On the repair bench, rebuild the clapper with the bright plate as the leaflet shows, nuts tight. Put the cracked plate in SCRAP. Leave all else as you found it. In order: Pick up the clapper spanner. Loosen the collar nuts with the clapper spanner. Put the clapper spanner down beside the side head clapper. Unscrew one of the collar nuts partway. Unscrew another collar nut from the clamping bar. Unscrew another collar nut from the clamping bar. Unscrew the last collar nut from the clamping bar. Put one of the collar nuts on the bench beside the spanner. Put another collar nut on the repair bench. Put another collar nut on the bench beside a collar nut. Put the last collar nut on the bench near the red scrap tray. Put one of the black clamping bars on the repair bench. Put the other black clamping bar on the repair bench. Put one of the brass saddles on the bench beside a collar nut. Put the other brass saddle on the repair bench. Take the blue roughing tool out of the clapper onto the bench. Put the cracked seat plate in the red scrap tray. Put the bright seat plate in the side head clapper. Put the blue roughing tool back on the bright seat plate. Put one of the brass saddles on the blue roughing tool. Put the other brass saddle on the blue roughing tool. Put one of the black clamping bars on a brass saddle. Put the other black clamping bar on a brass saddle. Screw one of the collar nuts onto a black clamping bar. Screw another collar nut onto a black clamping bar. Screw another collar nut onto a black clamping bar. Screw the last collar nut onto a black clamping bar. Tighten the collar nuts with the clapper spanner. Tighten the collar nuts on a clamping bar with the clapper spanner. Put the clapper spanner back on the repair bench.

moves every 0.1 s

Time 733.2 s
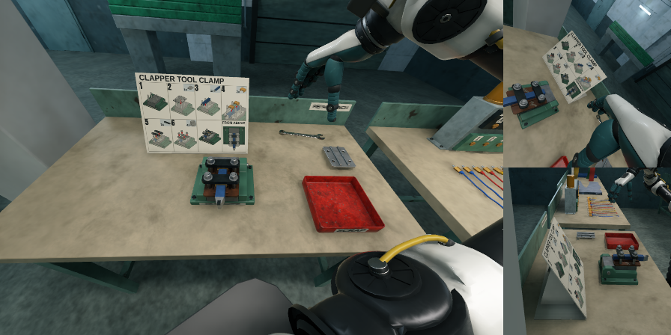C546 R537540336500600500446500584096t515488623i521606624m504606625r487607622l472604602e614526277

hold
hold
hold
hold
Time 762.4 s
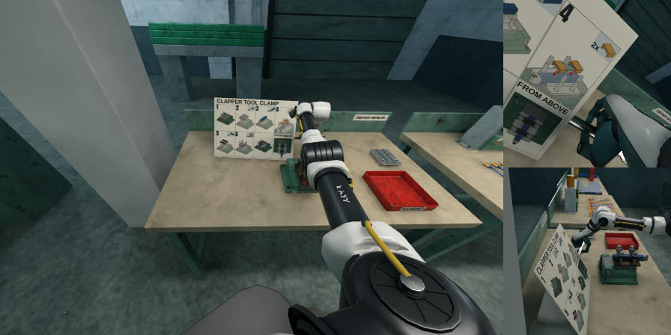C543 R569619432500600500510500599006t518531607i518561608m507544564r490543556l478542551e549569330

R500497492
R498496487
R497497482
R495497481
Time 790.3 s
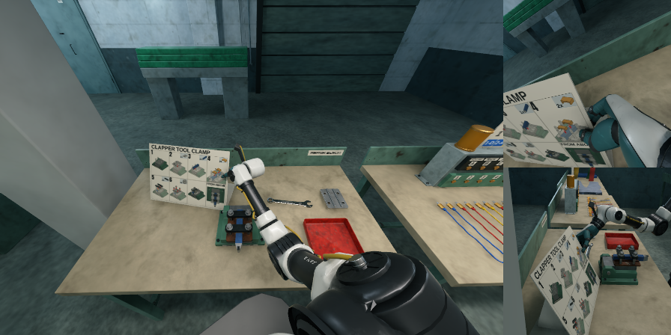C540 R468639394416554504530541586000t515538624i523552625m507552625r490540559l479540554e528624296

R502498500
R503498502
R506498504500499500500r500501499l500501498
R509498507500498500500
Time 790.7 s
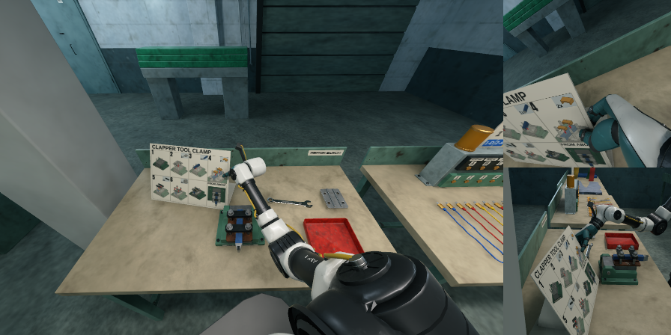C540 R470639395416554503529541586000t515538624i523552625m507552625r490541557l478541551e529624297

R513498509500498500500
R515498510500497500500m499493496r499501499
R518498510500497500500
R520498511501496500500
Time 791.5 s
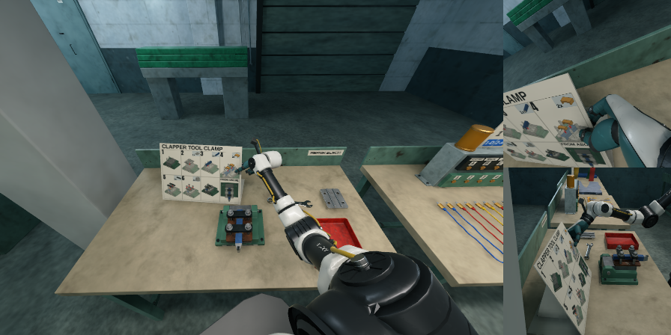C540 R484639404416554495521541589000t515538624i523552624m507551624r490542556l478542551e540618305

R522498510500496500500
R522497510500496500500
R522497511500496500500
R522497511501496500500
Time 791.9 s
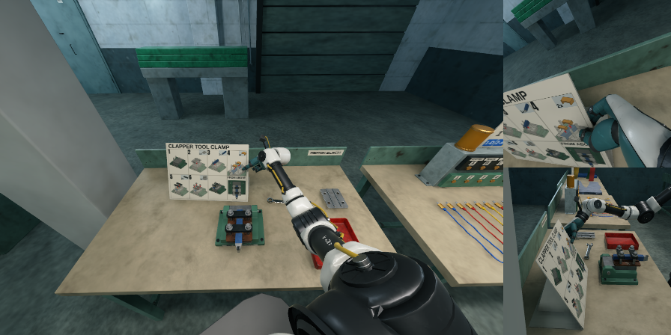C540 R493639409416553491516541590000t515538624i523552625m507551624r490542556l478542551e546613310

R522498511501496500500
R521498511500496500500
R519497510500497500500
R516497508500498500500
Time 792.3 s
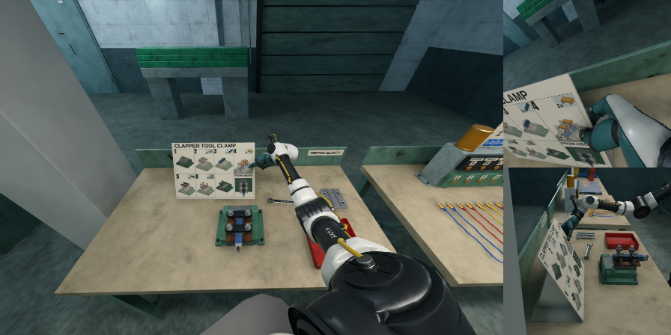C540 R501639413416553486511541591000t515538624i523552625m507551624r490542556l478542551e548607315

R511497505
R507497502500499499500i499494498r500501500
hold
hold
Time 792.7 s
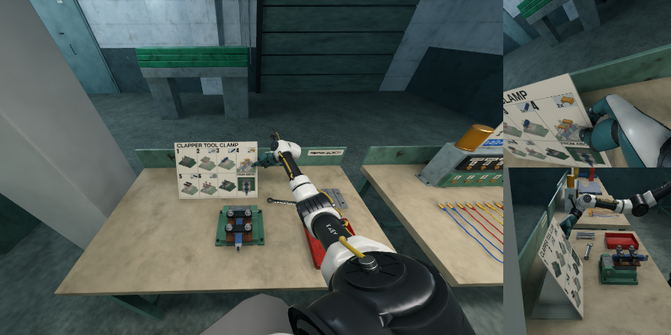C540 R504639415417554485511541591000t515538624i524552625m507552624r490543556l478542551e548604317

R500498498
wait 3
Rt500507498i499497499m499496498
Rt500501500i500499500m500499500
Rt500498500i500502500m500502500
Rt500496500i500504500m500504500
Rt500490500i500512500m500513500r500499502l500499501
Rt500483500i500518500m500518500r500500504l501497503
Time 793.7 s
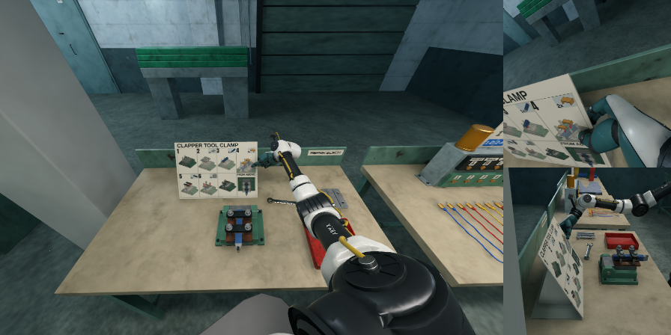C540 R504639415417554486511541591009t515533624i524557625m507557625r490543556l478542551e548604317

Rt500489500r500499503l500499504
Rm500507500r500498506l500499503
Rl501499505
Rr500501503
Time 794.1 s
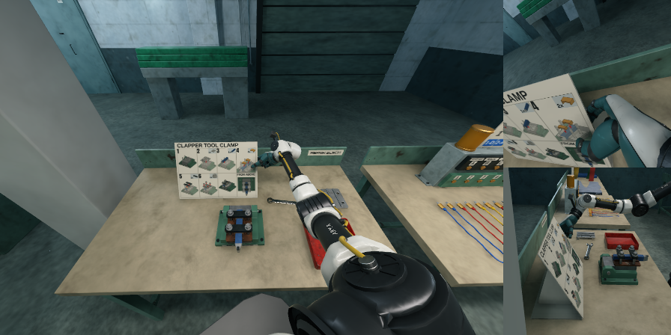C540 R504639415417554486511541591034t515522624i524571625m507571625r490540563l478539556e548604317

R501498498r500500502l501500504
R504498498r500500502
R511498499
R518498499
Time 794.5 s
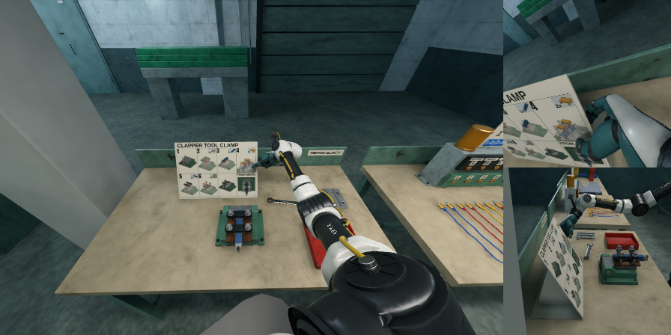C540 R505639415417554485511541591034t515522624i524572625m507571625r490541565l479539560e549604317

R523498499
R523498498
R526498494
R528498488
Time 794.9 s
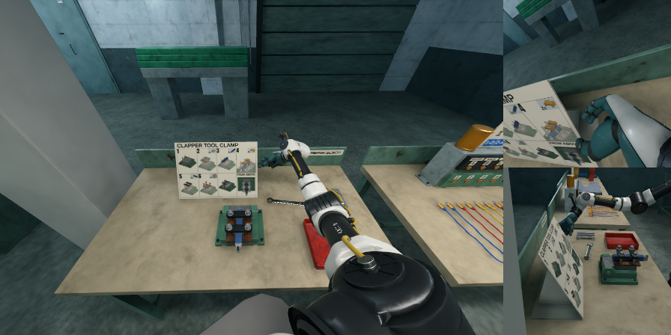C540 R513639415417554486511541591034t515522624i524572625m507571625r490541566l479539560e555602317

R533497481
R536497476
R533498475
R523498481
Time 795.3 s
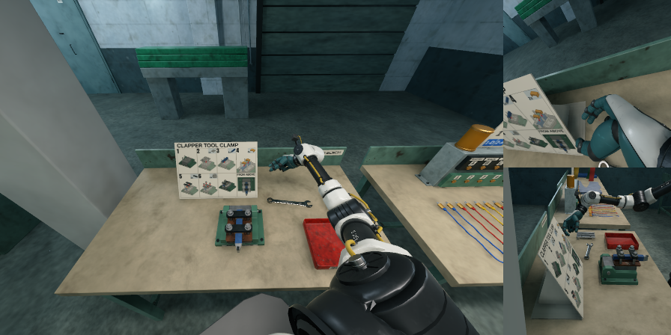C540 R528639407417554486511541591034t515522624i524572625m507571625r490541566l479539560e572603309

R512498488500499501500
hold
R500498498
hold
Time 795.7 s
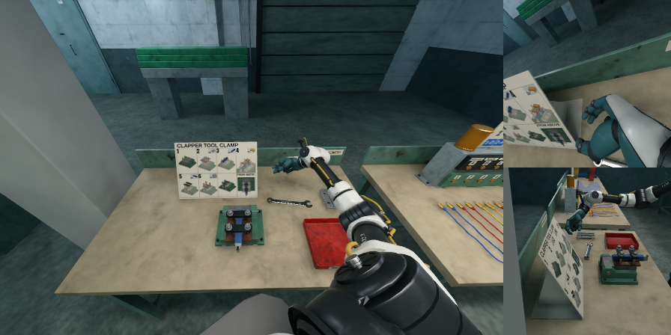C540 R531639405417553485510541591034t515522624i524572625m507571625r490541566l479539560e577602307

hold
hold
Rt500497501i499505501m499496498
Rt500486502i497516502m498484487
Rt499475501i494526501m499476471
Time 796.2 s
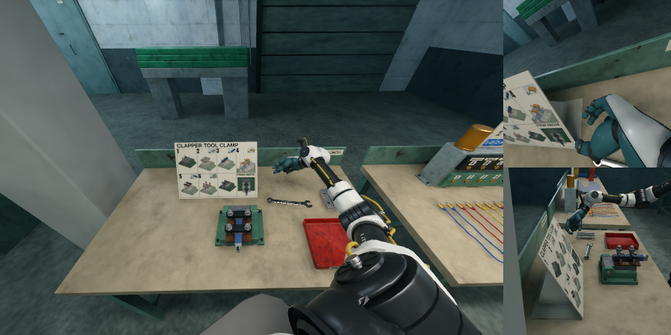C540 R531639405417553485510541591039t515517625i523578626m506564620r490541566l479539560e577602307

Rt500472498i493525498m500478457
Rt500479497i494517496m501489469
Rm501497484
Rm500499494
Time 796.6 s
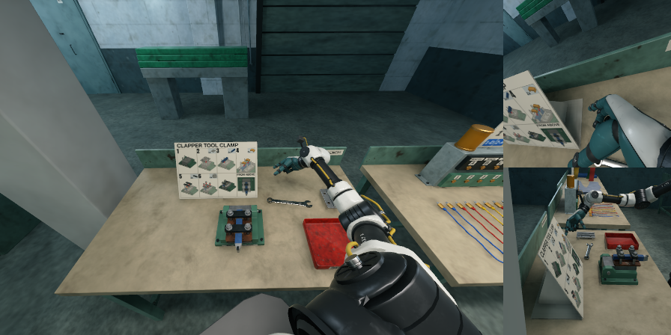C540 R531639405417553485510541591069t515488623i516602625m506543579r490541566l479539560e577602307

Rm500500495
R500499498501500499500t500505501i500494500m500501497
R502501495502499495500t500516501i500488500
R506505491503498490500t500516499i500488499
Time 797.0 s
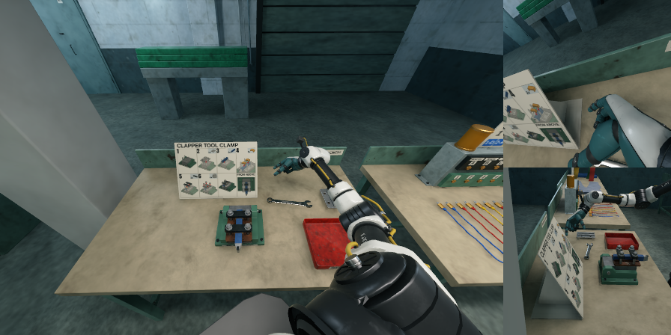C540 R531640404418555485510540591060t515494624i515595626m506544574r490541566l479539560e577602306

R511511485505497482500t500512495i500488489
R516517480507495475500t500510489i500487483
R518519477508494471500t501511485i501490485
R518520476509494470500t501512488i501491493
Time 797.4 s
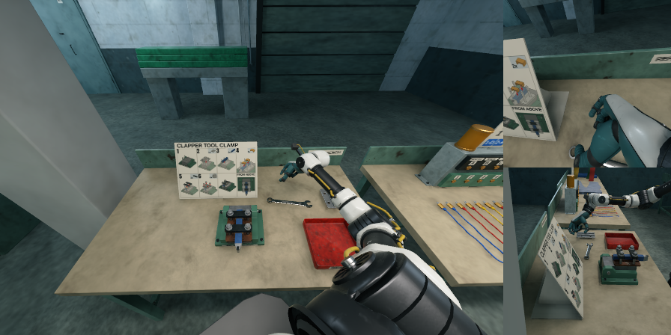C540 R538647398439578487515528595034t516512614i516578609m506544575r490541566l479539560e583604300

R517521477509494471500t501512493i501492498
R516522477508494471500t500506497i501495498m500500499l500500499
R516521478507495472500t500503499i500497500m500500499l500499500
R515521478507495473500m500499500l500499500
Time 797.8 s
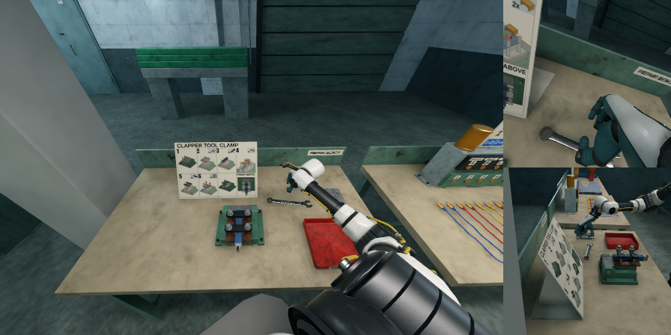C540 R546656389475597494515510598020t516522606i517570607m506544574r490541566l479539559e584609292

R512517482506495477500t500501500i500499501m500500501l500500501
R508512487505496483500t500501500l500501500
R504506493503498491500t501508498i502491497m500500498r500500499l500501498
Rt501501500i500500499m500500499r500499500l501500500
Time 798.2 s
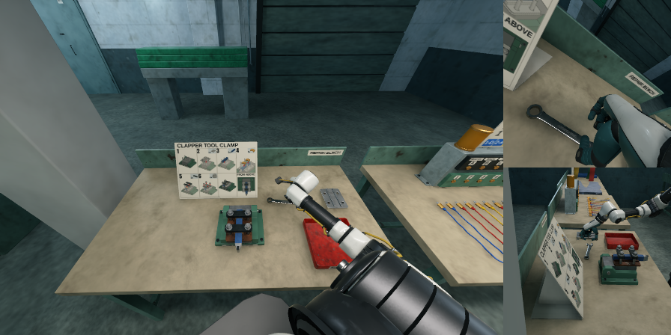C540 R552662385499600500512500599016t516525606i517568607m506544574r490541565l478539559e582615286

R500499499500500499500i499502500
Rt500497501m500500501r500500501l500500501
hold
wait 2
R499499500
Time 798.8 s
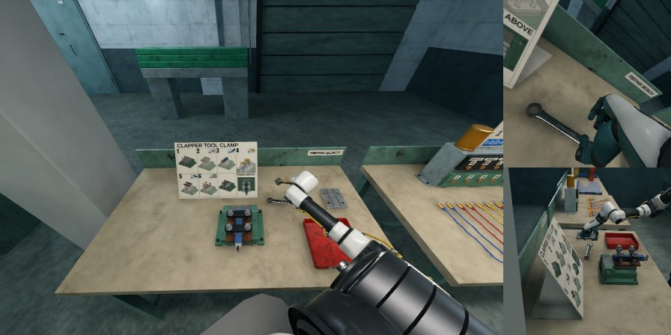C540 R552662384500600500512500599017t517524607i517569607m506543574r490540566l478539560e582616285

R498499500
hold
hold
hold
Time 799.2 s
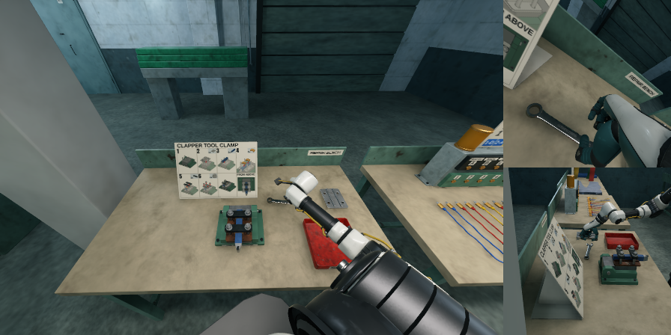C540 R551662384500600500512500599017t517524607i517569607m506543574r490540566l478539560e582616285

R499504500
R499511500
R499522500500501500500
R499529500
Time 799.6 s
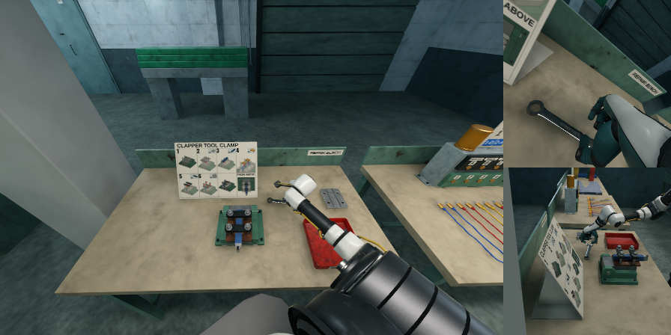C540 R551669385499600500512500599017t517524607i517569607m506543574r490540566l478539560e579618285

R499529500500501499500
R499525499500501499500
R498518499
R499513499
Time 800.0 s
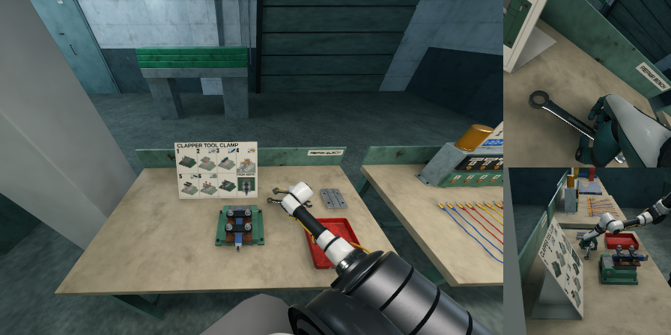C540 R551678385500600500513500599017t517524607i517569607m506543574r490540566l478539560e573623283

R499509500
R500508499
R499505499
hold
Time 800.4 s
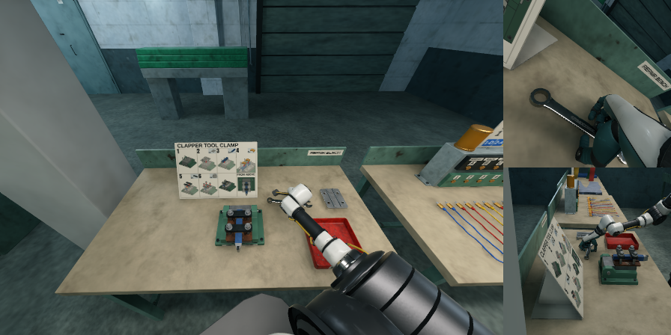C540 R551680385500600501513499599017t517524606i517569607m506543574r490540566l478539560e571624284

R500504499i500500501
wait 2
Ri500501502
hold
R500503498
R500501498
R499500497
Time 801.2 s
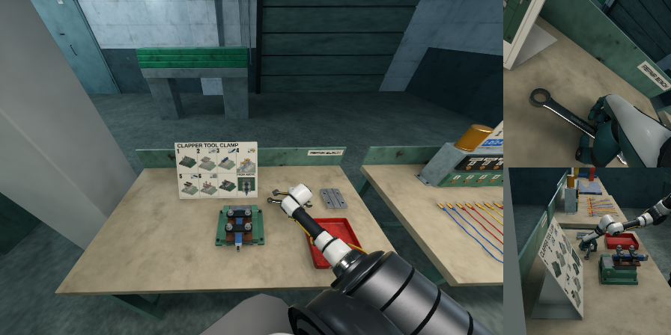C540 R551680385500600501513499599017t517525606i517569607m506543574r490540566l478539560e571624284

Rt500499501i499502502
hold
hold
Rt500505500i500495501
R500501499i501495500
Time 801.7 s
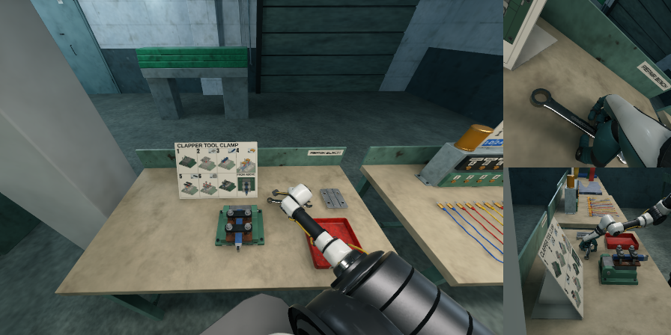C540 R551680385500600501513499599014t517526607i517568608m506543574r490540566l478539560e571624283

Ri501495500
Ri501495500
Rt500497499i500495500
Ri500495500
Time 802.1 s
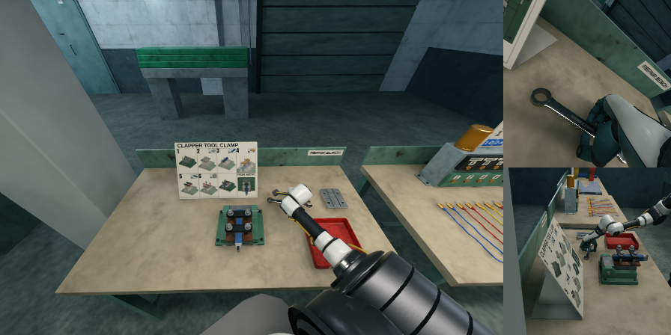C540 R551680385500600500513500599010t517527606i518561607m506543574r490540566l478539560e571624283

Rt500497500i500495500
Rt500501500i500499500
Rt500505499i500498499m500500498r500500498l501500498
Rm500500497r500500497
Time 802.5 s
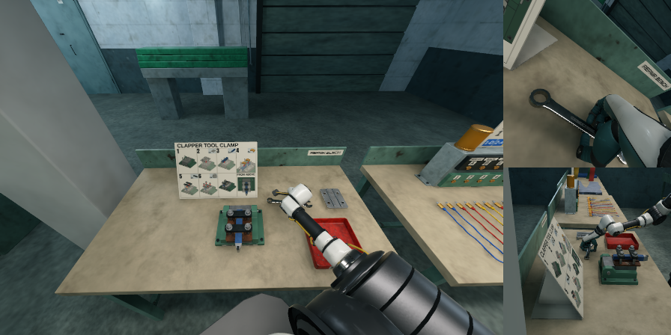C540 R551680385500600500513500599008t517528606i518560607m506543573r490540565l479539559e571624283

Rt501505499i501497499m500500497r500500497l501500497
Ri501496499m500500497r500500497
Rm500500497r500500497l501500497
Rt500502499m500500497r500500497
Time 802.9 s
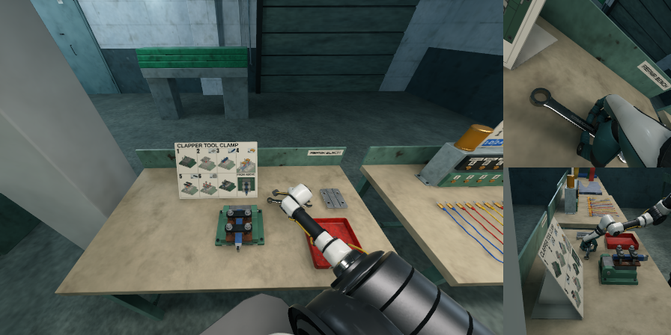C540 R551680385500600500513500599006t518530606i519560607m506543569r490540561l479539555e571624283

Rm500500497r500500497l500500498
Rm500500497r500501497l500500498
R500499499
R500497499m500501498l500501498
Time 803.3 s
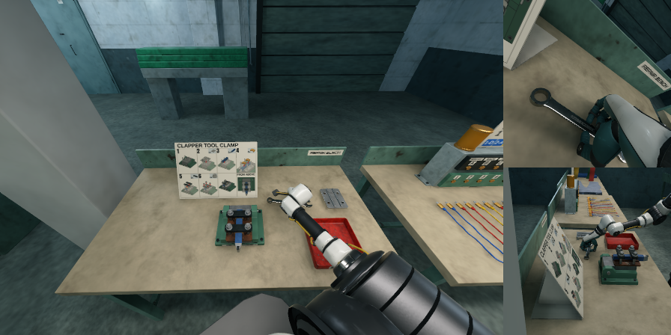C540 R551680385500600500513500599007t518530606i519560608m506544566r490541558l479539553e571624283

R500494499
R499490499m500501498r499501499l500501499
R499485499
R499482499
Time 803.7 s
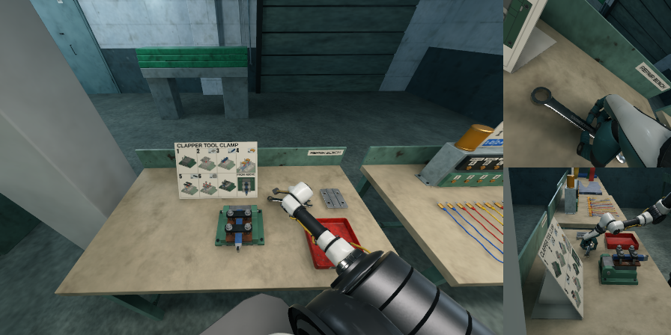C540 R551677384500600500513500599007t518530607i519560608m506545564r490542557l478541552e573623283

R499483499
R499488500t499501499m500500501l500501500
R499493500
hold
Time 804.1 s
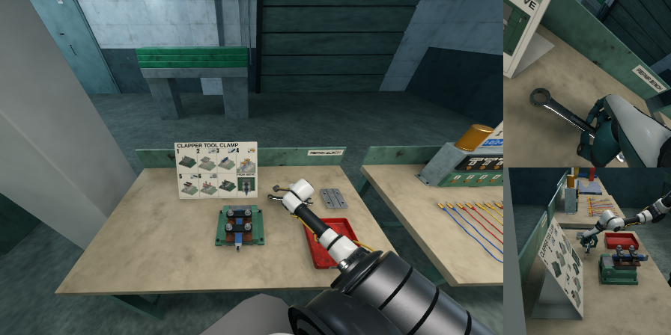C540 R551673385500600500513500599007t518530607i519560608m506545564r490542557l478541552e575621284

hold
hold
R498492500500500499500
R497485502500500498500
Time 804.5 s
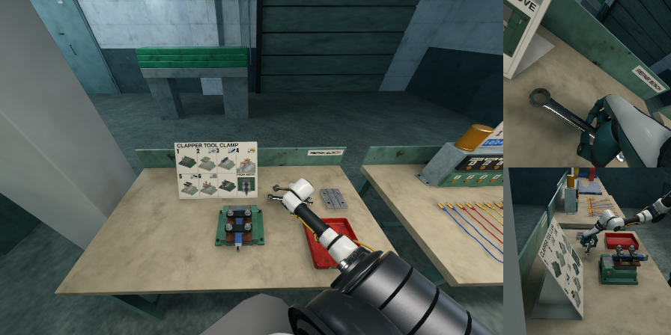C540 R551672385501600500513500599007t517530607i519560608m506545564r490542557l478541552e575621284

R495475505501499496500
R493468507501499495500
R492464508500499494500
R492464508500499494500
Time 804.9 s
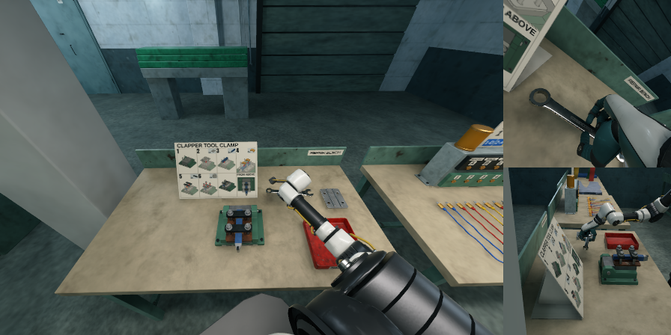C540 R549660388508600501512498599007t517530607i519560608m506545564r490542557l478541552e573620287

R492464507500499494500
R492464507500499494500
R492464507501499494500
R492465507501499494500t500504498i501494498
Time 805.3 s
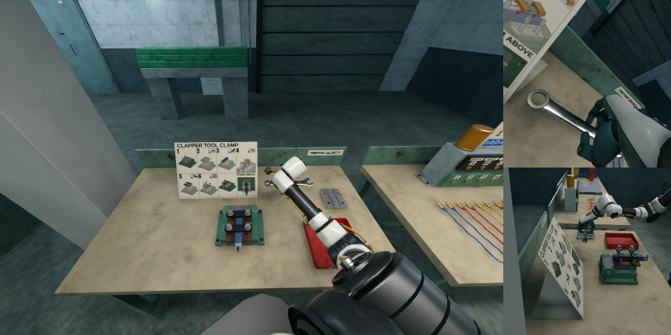C540 R547647391515599502510497599007t517530607i519559608m506545564r490542557l478541552e569619293

R492465507500499494500r500501500
R492464507500499494500
R494471506500499495500m500500499
R495479504
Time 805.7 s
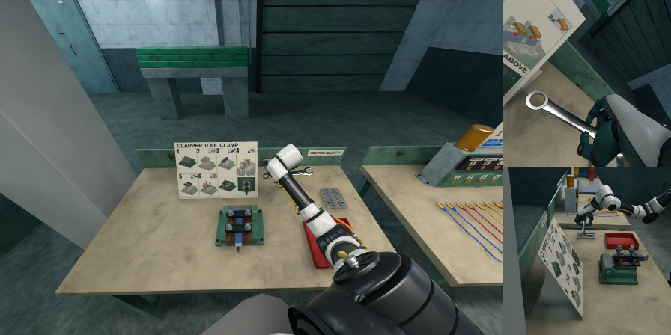C540 R545635394522597502509496600006t517530608i519559608m506545564r490543557l478541552e562618299

R497489501
R499494499500500499500
hold
hold
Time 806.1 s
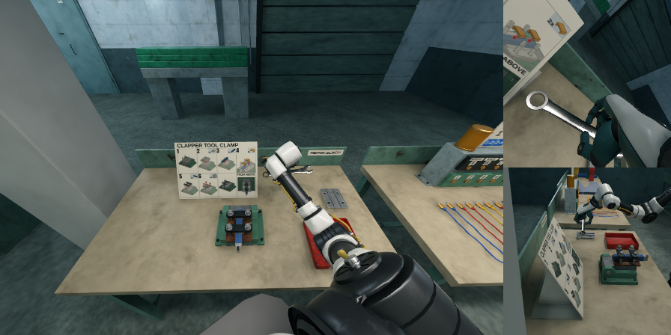C540 R544634394523597502509496600006t517530608i519559608m506545564r490543557l478541552e561618300

hold
B500502500
B501510499
B502521499
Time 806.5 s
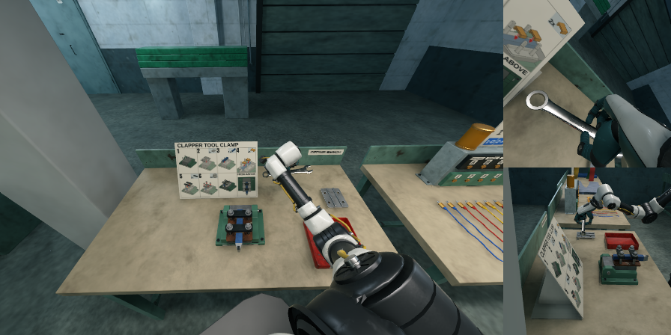C540 R544634393523597502509496600006t517530608i519559608m506545563r490543557l478541552e560618300

B503532498
B504542498
B506552498
B507560497
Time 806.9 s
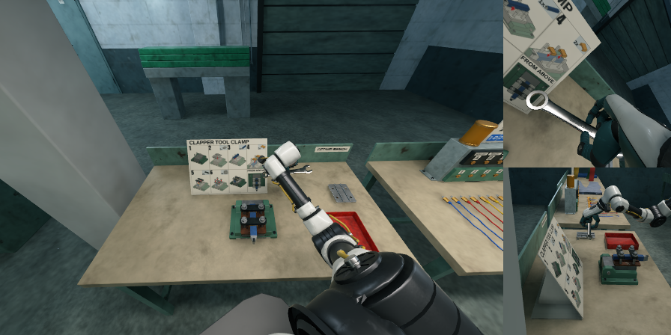C540 R543634393523597502509496600006t517530608i519559608m506545563r490543557l478541552e561618301

B507565497
B507568497
B507570497
B508570496
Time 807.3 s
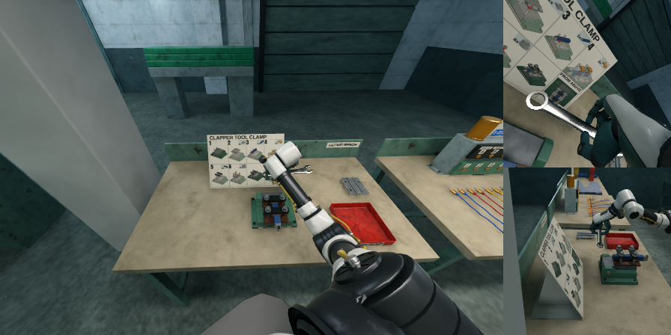C540 R544634394523597502509496600006t517530608i519559608m506545563r490543557l478541552e564618302

Rt500504496i500496498r500500499 B507568496
B507564497
B506559497
B505551498
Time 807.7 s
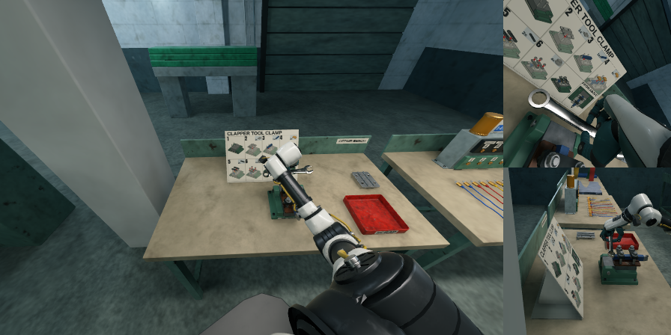C540 R545634394524597502509496600006t517531608i518560608m506545563r490542557l478542552e564618302

B504542498
B504532498
B503522499
B501510500
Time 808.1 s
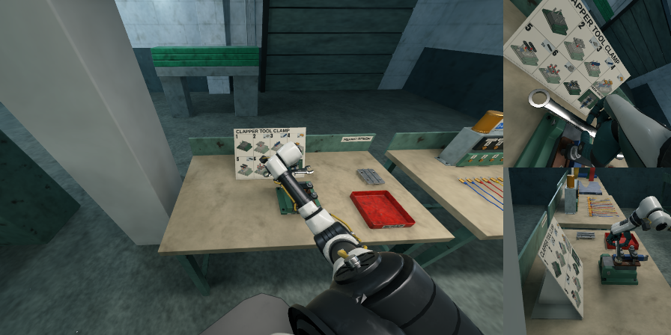C540 R546634395524597502509496600006t517531608i518560608m506545563r490542557l478542552e563617301

hold
hold
hold
hold
